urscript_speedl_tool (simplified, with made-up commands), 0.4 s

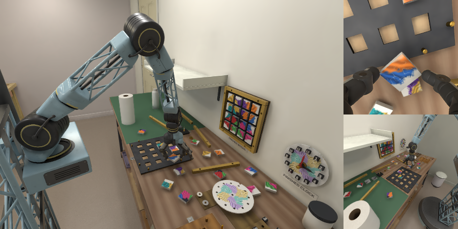R 20 686 884, 4 100 1, 100 -4 8, 71, tips 0 -48 176, 30 110 169, 0 46 178, -30 105 171. Base. Camera 1734, 0 42 91, 100 -1 0

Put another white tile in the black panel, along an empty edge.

speedl(in_tool([0.120, -0.061, 0.054, -0.02, -0.04, 0.93]), a=5)
rq_move(160)
set_thumb([0.000, 0.000, 0.000])
set_index([0.000, 0.000, 0.000])
set_middle([0.000, 0.000, 0.000])
set_ring([0.000, 0.000, 0.000])
set_base([0.000, 0.000, 0.000])
